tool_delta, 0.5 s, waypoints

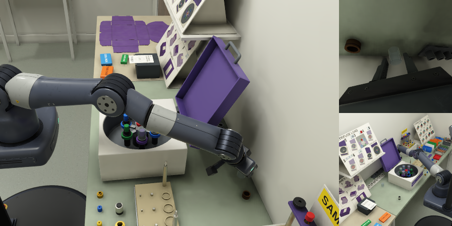R 287 760 702, 43 82 37, -65 0 76, 42. Base. Camera 792, 3 61 79, 100 -6 0

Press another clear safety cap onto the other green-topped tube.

R502498497500500500476 B500500500
